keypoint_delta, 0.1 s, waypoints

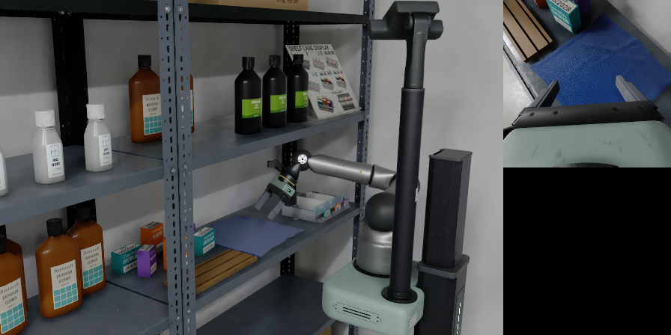R 46 602 1867, -60 77 -23, -36 0 93, 110. Base. Camera 1554, 0 23 97, 100 0 0

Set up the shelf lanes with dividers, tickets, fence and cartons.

R499500500502500500500500499 B500542501
